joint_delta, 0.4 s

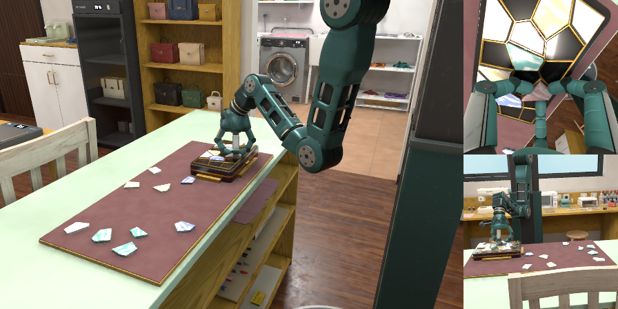R joints 27 2 123 15 -87 160, 402 -132 53, 0 0 -100, -100 5 0, 27, tips 0 -22 137, 19 11 137, -18 10 137. Torso joints 648. Base. Camera -40 799 506, 40 -83 -40, -90 -44 0

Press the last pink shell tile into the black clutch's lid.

R500507514500480505501t500503500i498499500m500501500 B500500500
